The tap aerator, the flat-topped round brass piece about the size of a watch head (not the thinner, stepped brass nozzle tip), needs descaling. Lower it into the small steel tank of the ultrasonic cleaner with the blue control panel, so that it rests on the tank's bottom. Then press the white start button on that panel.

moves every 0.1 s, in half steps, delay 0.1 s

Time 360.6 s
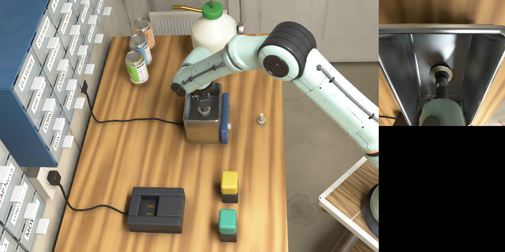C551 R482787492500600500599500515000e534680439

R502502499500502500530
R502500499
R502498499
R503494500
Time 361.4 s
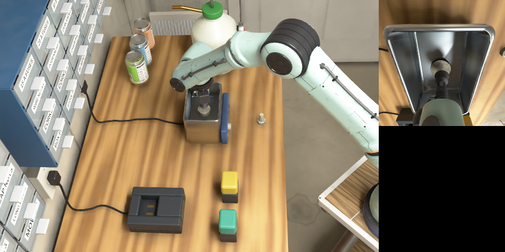C551 R483778492499600500599501515040e538674437

R537424486503500523500
R556448477504500532500
R564472475503500536500
R563488477501500537500
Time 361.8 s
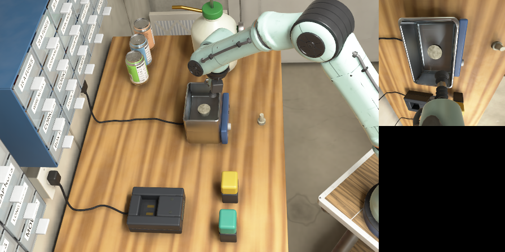C551 R493766488477597502596523515040e555659434

R558498478503500536500
R554502478503500536500
R545506483503500530500
R536510487501500524500e561498536
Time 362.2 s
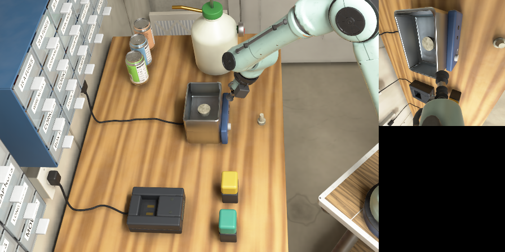C551 R504767484452588505587547516040e573653438

R531514488500498520500e568508551
R530518490502498522500e592522576
R530524490502500526500
R527530489502500529500
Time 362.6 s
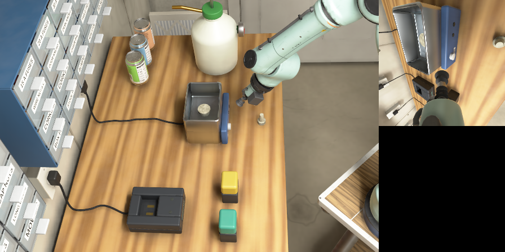C551 R511772481438578506578560517040e591658454

R524540492502500532500
R519552493503500536500
R514564495503500536500
R508572497504500535500
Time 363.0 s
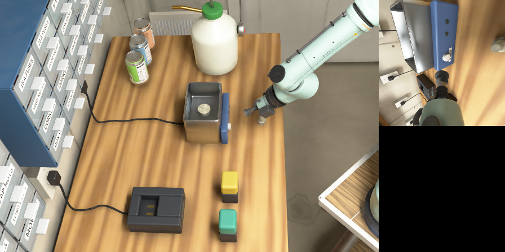C551 R515783480421560507560578518040e616683478

R503562498502500526500e549622560
R502544496500500513500e513568530
R502526496e498530514
Re498510504
